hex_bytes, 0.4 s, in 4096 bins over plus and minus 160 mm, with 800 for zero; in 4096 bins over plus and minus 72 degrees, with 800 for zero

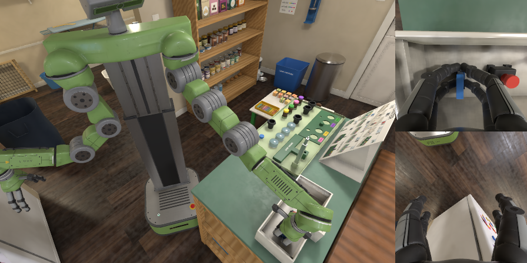R -823 746 430, 0 100 0, 12 0 -99, 126, tips 18 -74 147, 18 74 147, -18 74 147, -18 -74 147. L 271 817 262, -9 98 15, 74 -4 68, 0, tips 19 5 146, 18 -8 146, -18 -13 146, -18 12 147. Base. Camera 853, -5 69 72, 100 8 0

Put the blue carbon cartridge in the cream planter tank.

8008008008008008000008008008008008008008008008008008008008168067FD800800800FFF800800800800800800800800800800800800800800800
